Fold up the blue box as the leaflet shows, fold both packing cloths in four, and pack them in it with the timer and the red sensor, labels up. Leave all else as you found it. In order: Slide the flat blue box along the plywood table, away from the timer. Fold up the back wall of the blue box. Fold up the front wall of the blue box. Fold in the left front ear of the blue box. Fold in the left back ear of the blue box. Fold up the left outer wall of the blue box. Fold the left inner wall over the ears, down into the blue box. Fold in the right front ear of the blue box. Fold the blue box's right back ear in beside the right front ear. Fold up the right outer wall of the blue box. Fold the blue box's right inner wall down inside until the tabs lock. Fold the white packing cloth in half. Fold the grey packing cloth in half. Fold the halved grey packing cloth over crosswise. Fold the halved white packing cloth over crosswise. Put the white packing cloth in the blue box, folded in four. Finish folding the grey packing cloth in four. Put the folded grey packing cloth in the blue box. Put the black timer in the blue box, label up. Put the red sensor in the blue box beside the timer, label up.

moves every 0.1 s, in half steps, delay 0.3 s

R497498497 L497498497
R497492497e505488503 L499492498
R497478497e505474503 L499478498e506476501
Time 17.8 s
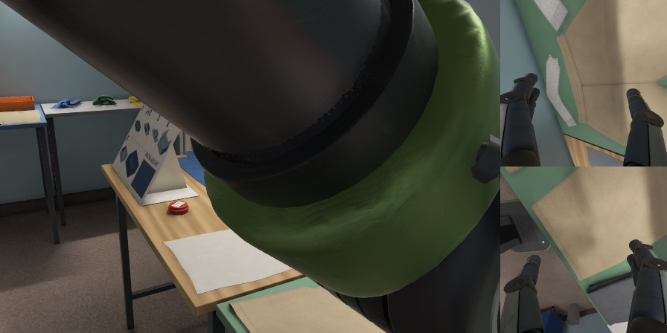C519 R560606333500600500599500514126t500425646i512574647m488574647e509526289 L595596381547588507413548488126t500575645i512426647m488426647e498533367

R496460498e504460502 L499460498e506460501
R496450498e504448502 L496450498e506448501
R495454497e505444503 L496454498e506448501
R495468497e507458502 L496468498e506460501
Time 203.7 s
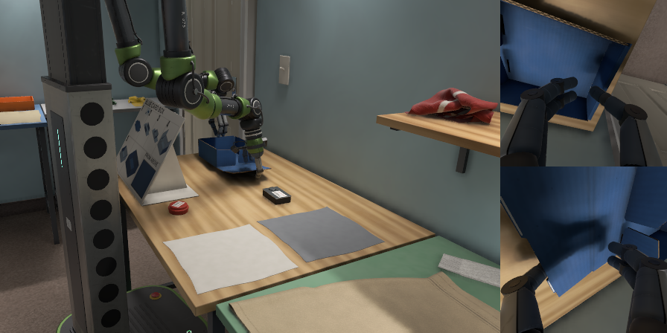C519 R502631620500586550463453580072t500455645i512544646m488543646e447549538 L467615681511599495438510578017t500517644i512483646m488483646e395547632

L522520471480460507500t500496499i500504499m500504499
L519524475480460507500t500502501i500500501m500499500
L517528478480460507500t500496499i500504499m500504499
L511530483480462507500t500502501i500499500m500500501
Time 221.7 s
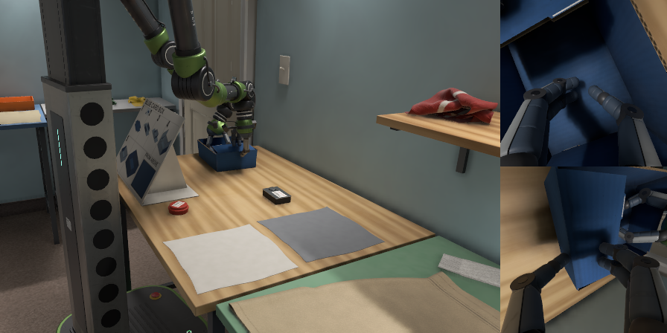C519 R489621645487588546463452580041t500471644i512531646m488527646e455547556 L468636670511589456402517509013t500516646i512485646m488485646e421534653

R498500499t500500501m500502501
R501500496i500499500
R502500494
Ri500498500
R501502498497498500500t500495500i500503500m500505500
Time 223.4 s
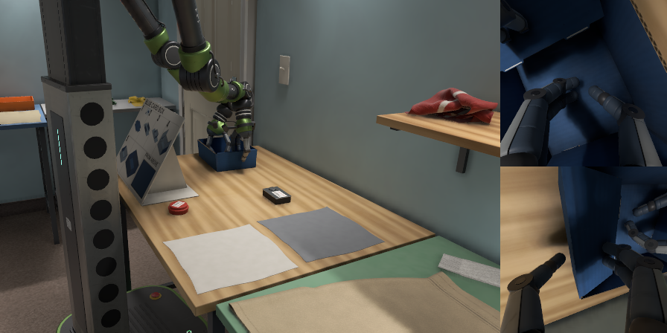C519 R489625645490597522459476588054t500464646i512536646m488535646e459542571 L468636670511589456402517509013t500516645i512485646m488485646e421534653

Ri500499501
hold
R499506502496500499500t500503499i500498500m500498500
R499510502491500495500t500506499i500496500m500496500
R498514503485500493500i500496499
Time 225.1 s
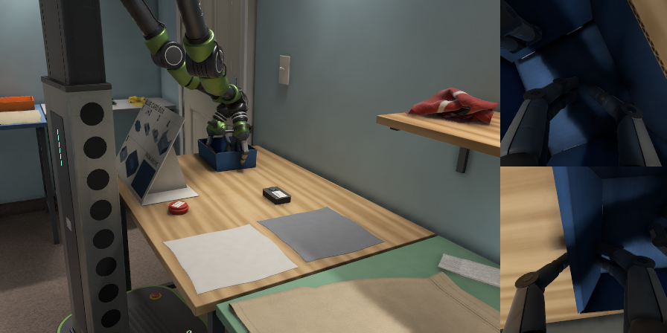C519 R489632644498600503458496591030t500477645i512525646m488524646e461533587 L468636670511589456402517509013t500515646i512485646m488485646e421534653

R502502494508500503500t500504499i500496499m500496499
R502502494508500503500t500504499i500495499m500495499
R502502494t500504499i500495499m500495499
R503500492t500504499i500494499m500494499 Lt500515503
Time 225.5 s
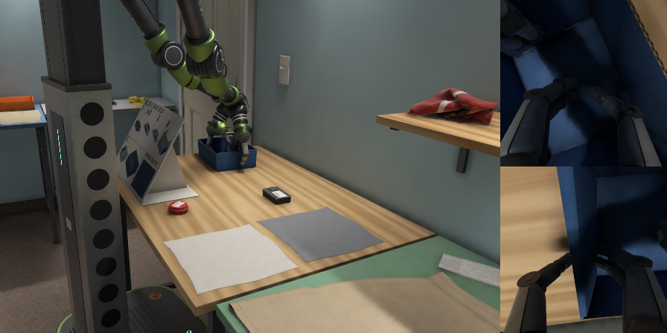C519 R490633643497600506458494591025t500481644i512523646m488522646e461534584 L468636670511589456402517509013t500515646i512485646m488485646e421534653

R503500492t500504499i500493499m500493499
R503500492t500505499i500492498m500492498
Rt500505499i500490498m500490498 Lt500515504
Ri500489497m500489497
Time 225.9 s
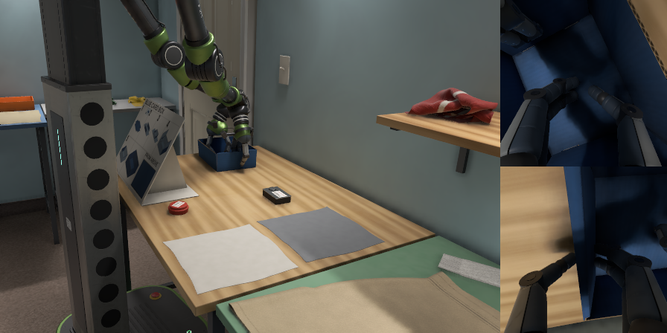C519 R490633643496600508458491590021t500484643i512522646m488522646e461536582 L468636670511589456402517509013t500515645i512485646m488485646e421534653

R502502494t500505498i500488497m500488497
Rt500506497m500488496
Rt500507497i500487496m500487496
Rt500508497i500486496m500486496
hold
Rt500509496i500485495m500485495
Rt500510496
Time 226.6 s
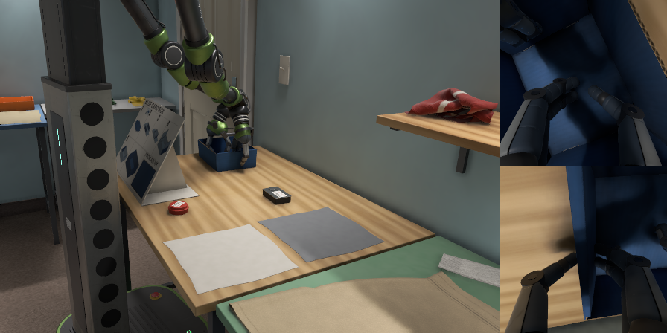C519 R490633643496600508458491590019t500486643i512522646m488521646e461536581 L468636670511589456402517509013t500515645i512485646m488485646e421534653

Ri500484495m500484495 Lt500516504
Rt500511495i500483494m500483494
R502502494500500500500t500512495
R502500494505500504500i500482494m500482494 Lt500516505
R503500492509500505500t500513494m500482493
R503500492514502505500t500514494i500481493m500481493
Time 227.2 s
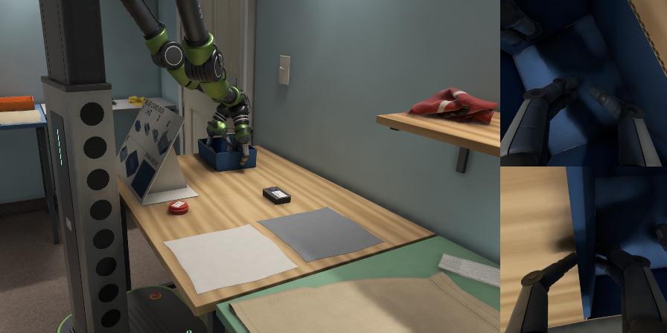C519 R490633643496600508458491590018t500486643i512521646m488521646e461536581 L468636670511589456402517509013t500516645i512485646m488485646e421534653

R503498492514500505500
R502498494511500506500t500511496i500482494m500482494
Rt500509497i500485495m500485495
Rt500505498i500489496m500489496
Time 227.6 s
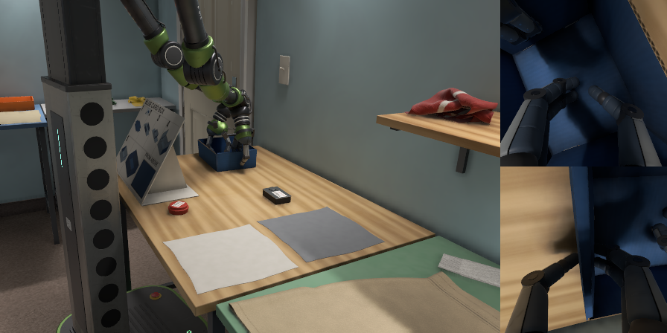C519 R490633642493598516459483589014t500488642i512519646m488519646e460539576 L468635670511589456402517509013t500516646i512485646m488485646e421534653

Rt500502499i500493497m500493497 Lt500515504
Rt500500501i500495498m500495498
Rt500507498i500490496m500490496
Rt500513494i500485494m500485494
hold
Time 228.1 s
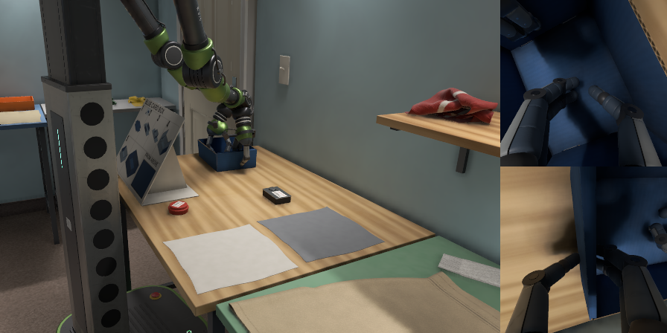C519 R490633642492598517459481589013t500487643i512518646m488517646e460540574 L468635670511589456402517509014t500516646i512485646m488485646e421534653

Rt500515493i500481493m500482493
Ri500482493m500482493
hold
Rt500515494i500486495
Lt500514503
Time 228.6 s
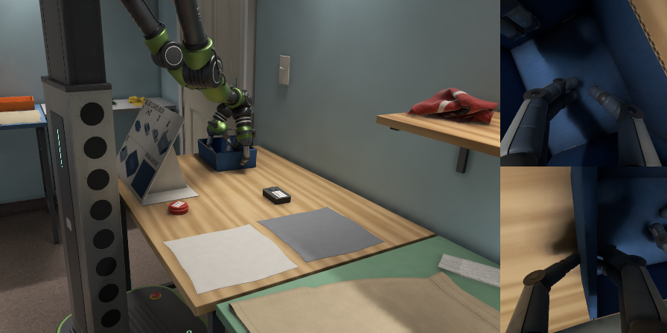C519 R490633642492598517459481589004t500490642i512512644m488511644e460540574 L468635670511589456402517509014t500516646i512485646m488485646e421534653

Rt500515493m500487495
Ri500486494
Rt500516492m500486494
Lt500514504
hold
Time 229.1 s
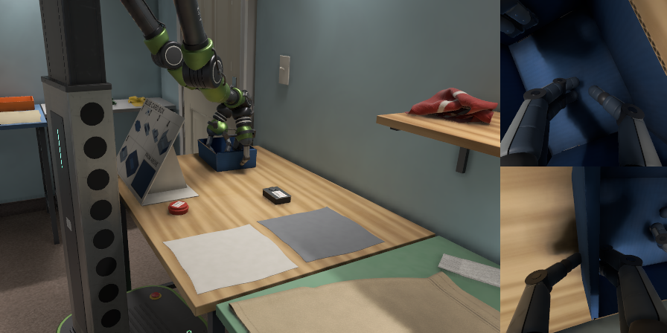C519 R490633642492598517459481589004t500490642i512512645m488511645e460540574 L468636670511589456402517509014t500516645i512485646m488485646e421534653

hold
R499498502491500495500
R499498502483500492500
R498500503477500490500
R498502503476500489500
R498504503474500488500
R498504503476500489500
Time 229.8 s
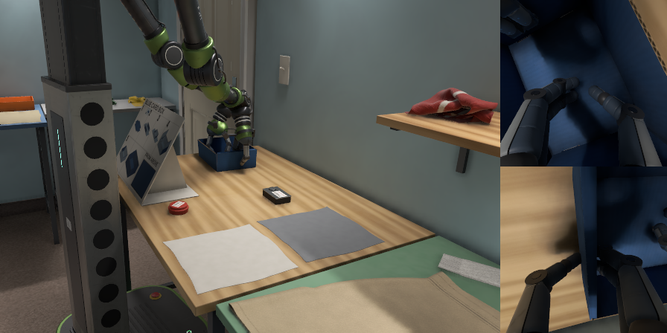C519 R490633642495599510458489590004t500490642i512511645m488511645e461537579 L468636670511589456402517509014t500516645i512485646m488485646e421534653

R499502502482500491500
hold
hold
hold
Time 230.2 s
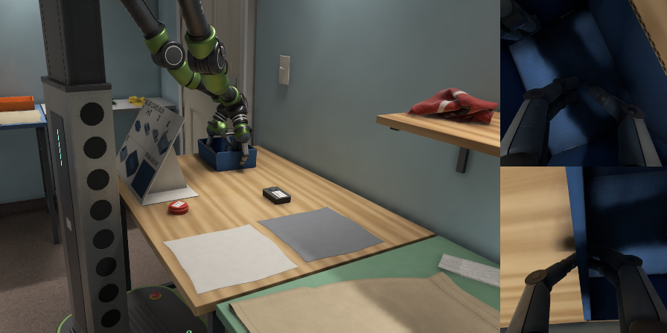C519 R490633642502600496458504591004t500490643i512511644m488510644e462528593 L468636670511589456402517509013t500516645i512485646m488485646e421534653

hold
L493486500
L492458504
R500502497t500518491i500488495m500488495 L493432510t500511503
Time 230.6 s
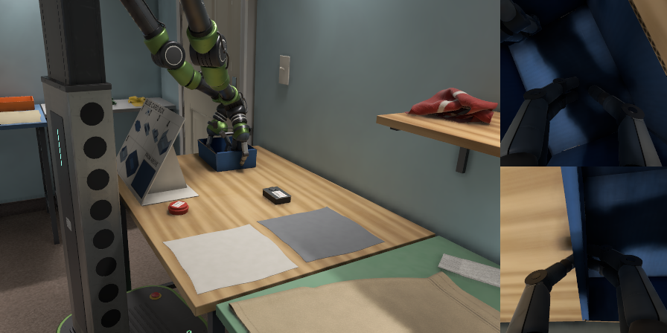C519 R490633642502600495458505591004t500490643i512511644m488510644e463526596 L468636670511589456402517509013t500516645i512485646m488485646e421534653

L494418518501498498500t500496499
L492420524500492500500t500489497
L491442521500490500500t500489497
L496468515t500493498
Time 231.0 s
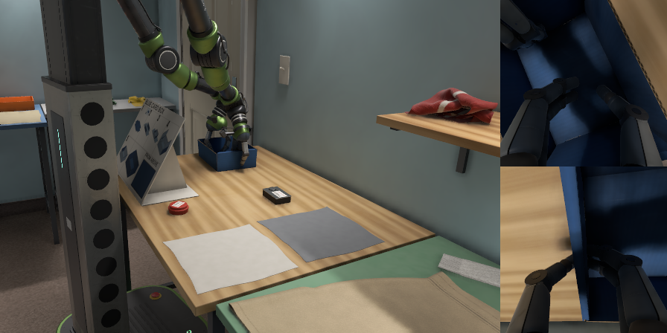C519 R491633643502600495458506591004t500490643i512511644m488510644e463526595 L467627672512589457402517509025t500527649i512485646m488485646e414539649

L498488503
hold
hold
hold
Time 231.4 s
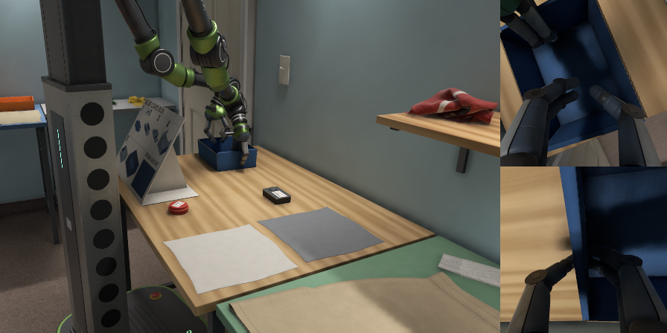C519 R491633643502600495458505591004t500490643i512511644m488510644e463526596 L466620675514589457402517505014t500517646i512485646m488485646e411540648

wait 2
L501490506510508497500
L502478514518516493500
L503472522525520491500
L501474528527522491500
L497484533527522491500
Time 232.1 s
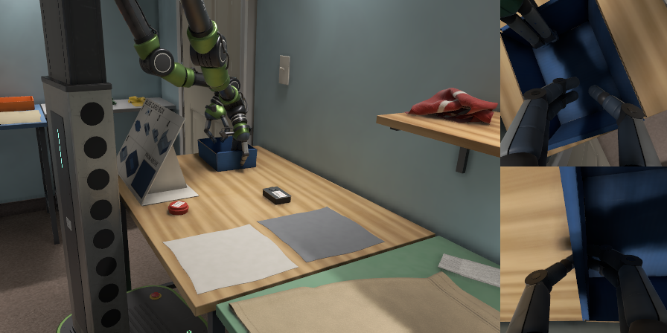C519 R491633643502600495458506591004t500490643i512511644m488510644e463526595 L467618676513591460402518509014t500516646i512485646m488485646e410541647

L496490538527520491500
L492496547527518488500
L489500550525516487500
L488504539519510489500
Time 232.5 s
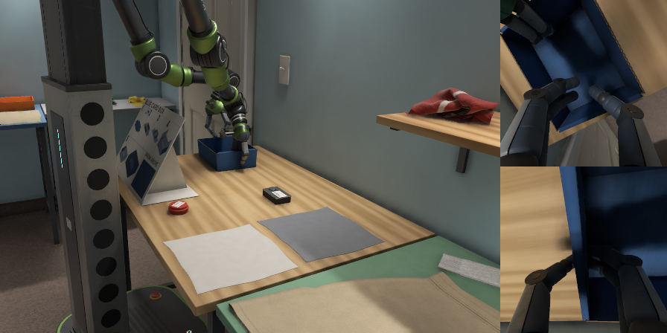C519 R491633643502600495458505591004t500490643i512511644m488510644e463526596 L467615681514595472405521523014t500516646i512485646m488485646e406543643

L493510520510506493500
L498512506
L498514499
Rt500519490i500488496m500489496 L500512497
